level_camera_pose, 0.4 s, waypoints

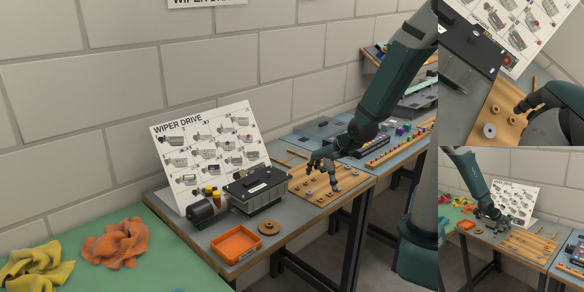R 300 534 888, 0 100 0, -46 0 89, 71, tips 15 -12 123, 16 105 124, 6 44 75. Base. Camera 1472, -2 41 91, 100 4 0
R575634472500600500454500589071t500500500i500500500m500500500 B500500500

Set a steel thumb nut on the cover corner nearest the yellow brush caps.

R577635474500600500456500590039t500521501i500475502
